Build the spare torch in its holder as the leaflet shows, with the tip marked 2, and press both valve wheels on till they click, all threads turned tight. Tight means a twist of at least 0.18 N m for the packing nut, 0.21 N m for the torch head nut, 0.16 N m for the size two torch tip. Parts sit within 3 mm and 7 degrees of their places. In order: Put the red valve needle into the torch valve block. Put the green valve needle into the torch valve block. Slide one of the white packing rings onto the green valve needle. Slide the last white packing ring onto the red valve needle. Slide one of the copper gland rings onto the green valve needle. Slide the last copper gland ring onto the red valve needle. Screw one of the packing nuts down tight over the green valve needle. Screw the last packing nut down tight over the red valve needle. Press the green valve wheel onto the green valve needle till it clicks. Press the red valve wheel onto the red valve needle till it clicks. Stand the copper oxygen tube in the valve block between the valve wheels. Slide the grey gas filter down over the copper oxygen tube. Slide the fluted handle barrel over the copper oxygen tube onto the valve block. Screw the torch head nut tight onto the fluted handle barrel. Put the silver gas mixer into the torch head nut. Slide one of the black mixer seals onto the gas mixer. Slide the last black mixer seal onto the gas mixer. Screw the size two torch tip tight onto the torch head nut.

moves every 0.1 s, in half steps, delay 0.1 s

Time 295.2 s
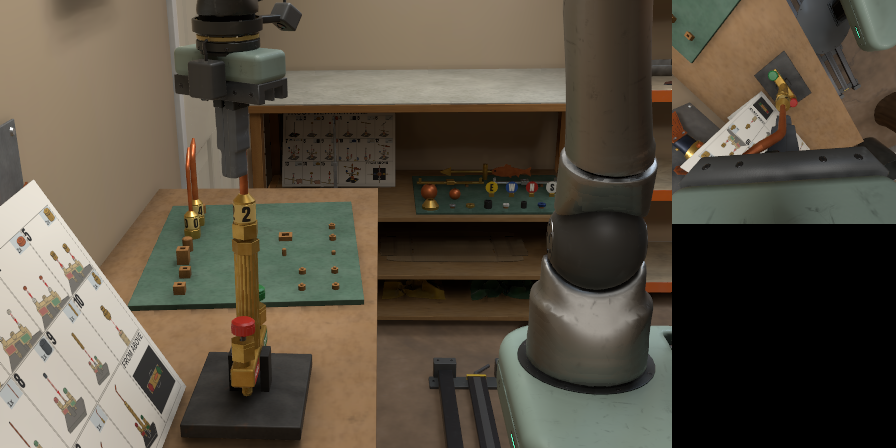C520 R474564471499600499582500443000e565501467

hold
R501500502500500500500
hold
hold
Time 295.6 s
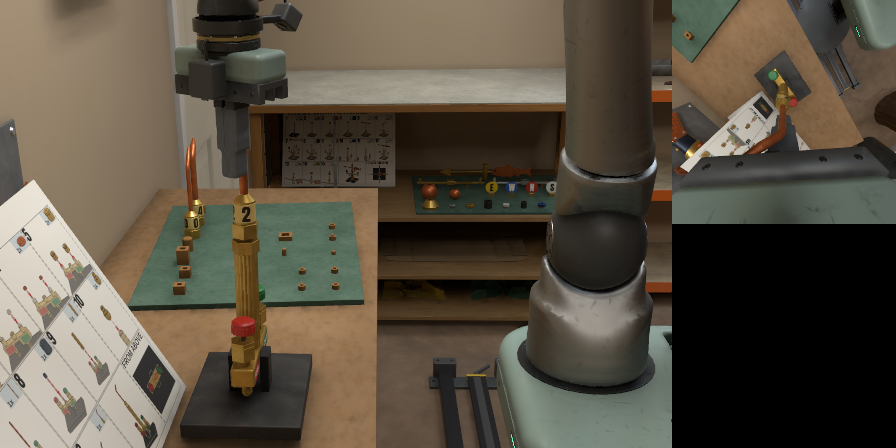C520 R473564470499600499582500443000e564501467

hold
hold
R502498506
R500498503
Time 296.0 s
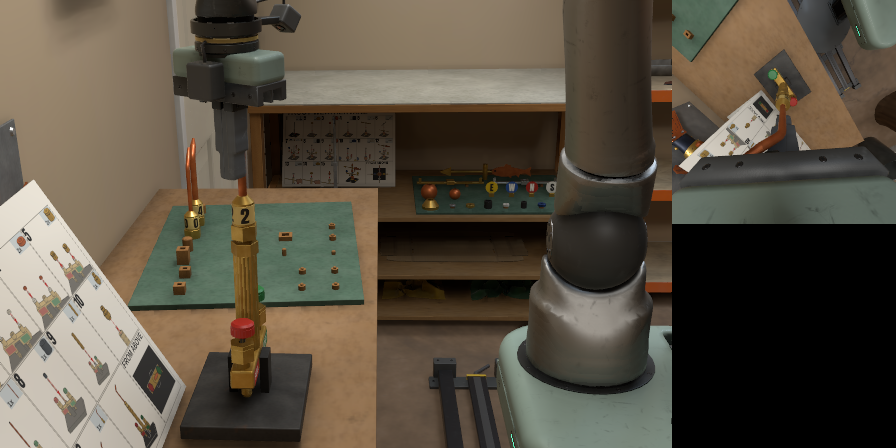C520 R473564470499600499582500443000e564501466

R498496501
R500496500498500501540
R501496502498500501540
R501496504498500501540
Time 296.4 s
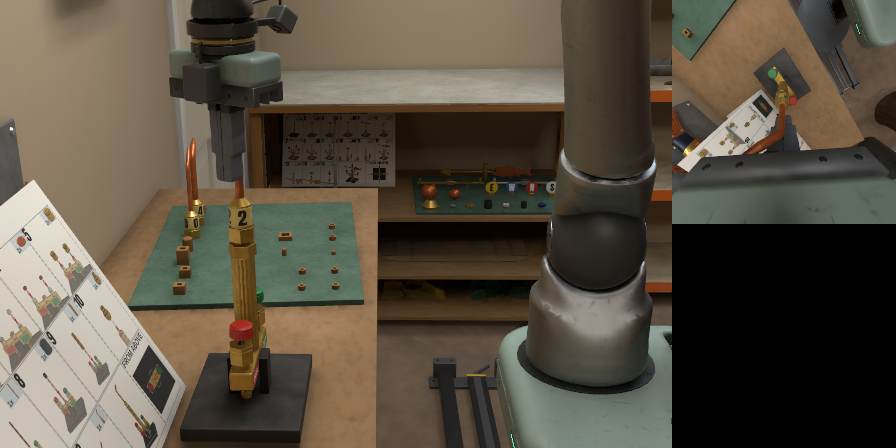C520 R473564469499600499582500443040e564501465

R499498508498500501540
R500498510498500501537
R501500504
R499502498499492498500
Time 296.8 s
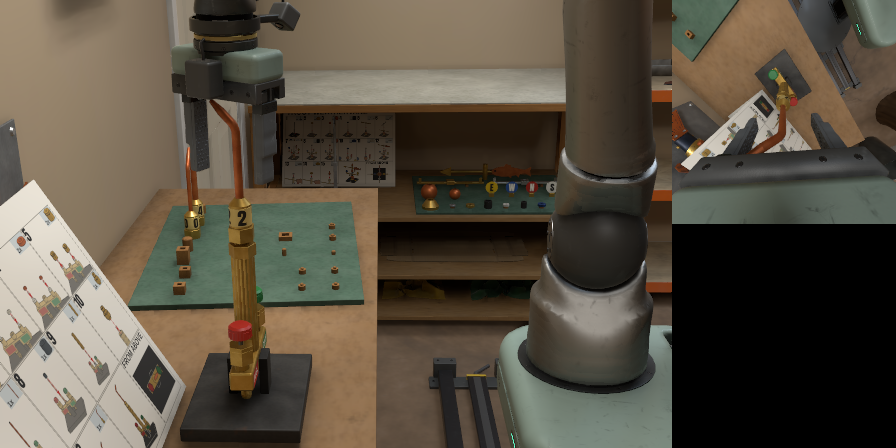C520 R473564470498600499582501443076e564501466

R503500503500456497500
R505500509502416499500
R503498510502398499500
R502498509502396499500
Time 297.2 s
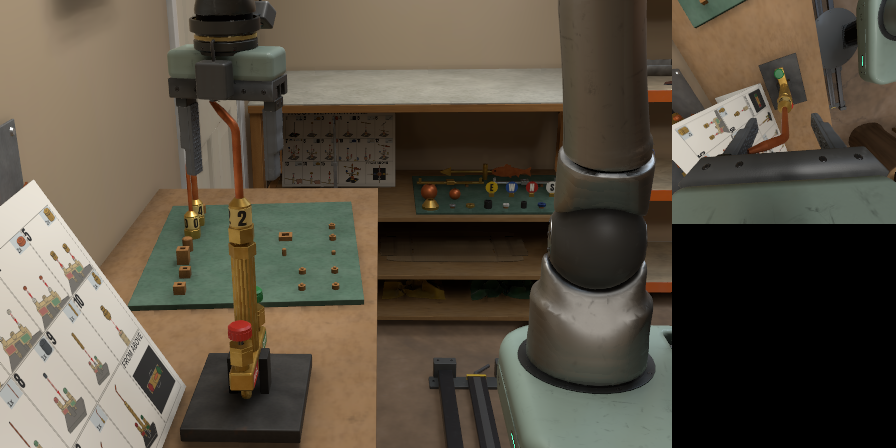C520 R473564471500600500600500492076e563499473

R502500509500396500500
R504500512500396500500
R503498510500398500500
R503498507500404500500
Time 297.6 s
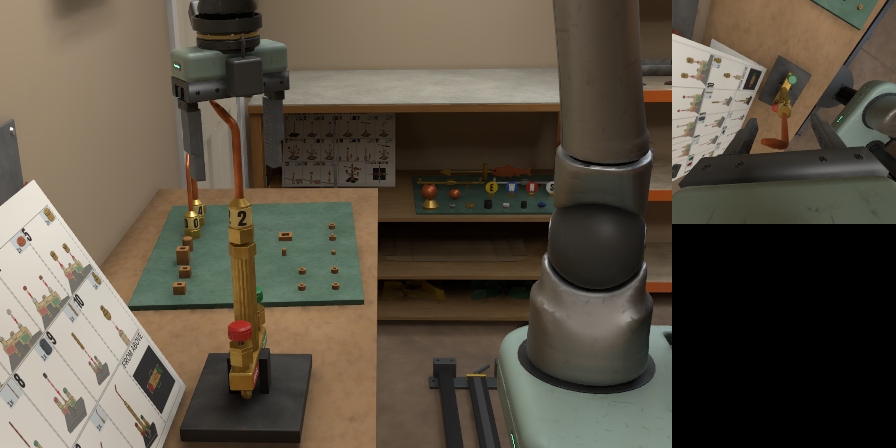C520 R474563474500600500569500572076e564498480

R502500506500440500500
hold
R499500498500498500500
hold
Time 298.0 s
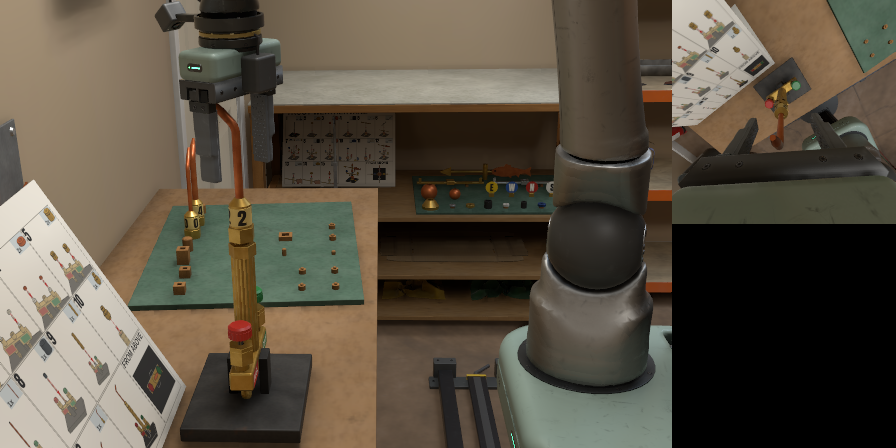C520 R474564474500600500555500583076e564498482

R500500500500500500500
R497502497500494500500
R494502492500490500460
R495502494500494500460
R499502498500498500460
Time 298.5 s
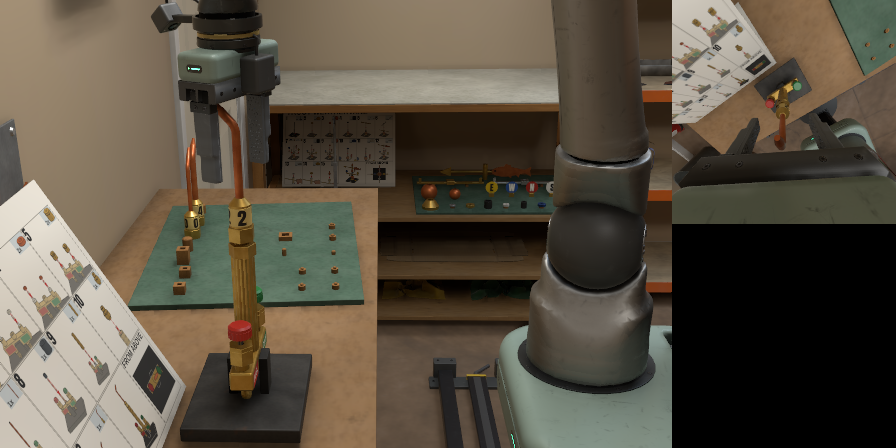C520 R473564473500600500551500586040e563498480

R501500502498500501464
R500500500
R500500500500500500500
R500500500500496500500
